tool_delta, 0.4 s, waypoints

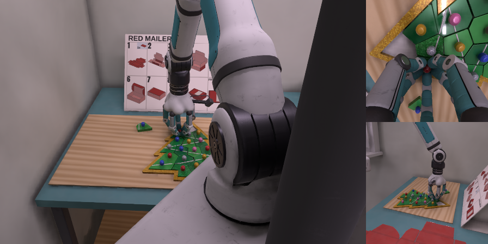R -11 598 867, 0 100 0, -90 0 -44, 14, tips 0 -15 147, 14 -4 146, 9 12 147, -9 12 146, -14 -5 147. Base. Camera 1412, 0 55 84, 100 0 0

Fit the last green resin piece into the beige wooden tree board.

R498502468500500503507t500496500i504499500m503504500r498503500l495498500 B500500500
